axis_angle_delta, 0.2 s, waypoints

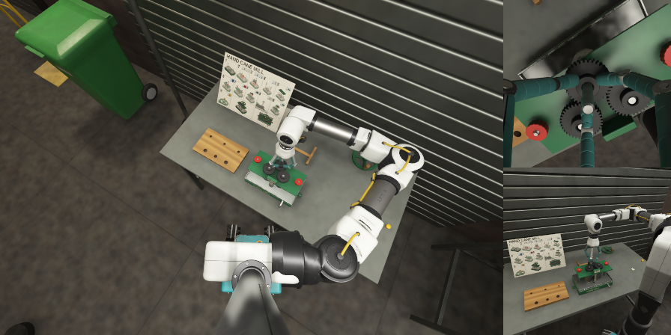R 427 -129 188, -1 -1 -100, -100 3 1, 22, tips 0 -17 199, 16 9 199, -14 8 199. Base. Camera 34 -7 1151, 36 1 -93, 3 -100 0

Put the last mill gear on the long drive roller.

position: 0.0 0.0 0.0; gripper: 2.6; thumb: 0.0 -0.3 0.0; index: 0.3 0.2 0.0; middle: -0.2 0.1 0.0
base: 0.0 0.0 0.0
